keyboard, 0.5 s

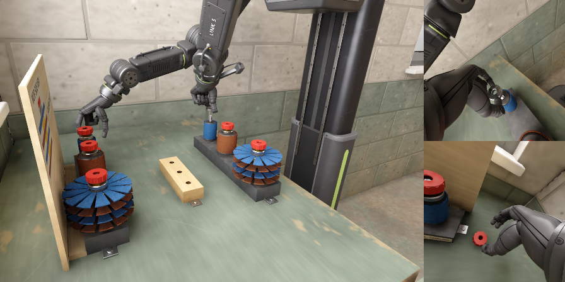R -336 298 724, 3 98 -22, -99 0 -13, 46, tips 13 10 105, 20 68 105, 6 68 105, -9 34 55, -18 33 50. L 5 228 773, 18 98 11, 39 3 -92, 16, tips 14 -19 91, 15 -57 92, 5 -38 53, -9 -35 47, -18 -35 43. Base. Camera 358, 1 39 92, 100 -4 0

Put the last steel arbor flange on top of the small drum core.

L> w1 x15
